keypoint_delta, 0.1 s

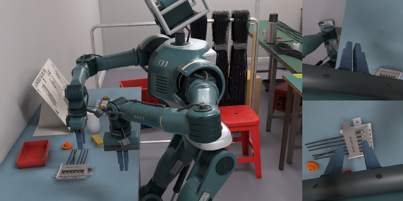R -295 689 1224, 0 100 -1, 1 -1 -100, 36. L -117 666 1018, 1 100 0, -100 1 -1, 5. Base. Camera 1598, -2 39 92, 100 4 0

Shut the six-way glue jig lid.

R492473495501500501501500501 L500500500495500500504500500 B500500500
